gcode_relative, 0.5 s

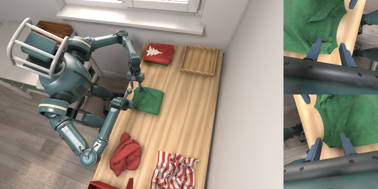R 396 -47 49, 10 44 -89, 97 -23 0, 45. L 415 61 50, -7 -44 -89, -99 16 -1, 45. Base. Camera 666 -439 1045, -18 41 -89, 98 13 -14

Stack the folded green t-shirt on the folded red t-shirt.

T1 G91 G1 X3.8 Y-0.9 Z0.4
T2 G91 G1 X3.3 Y-0.5 Z1.0
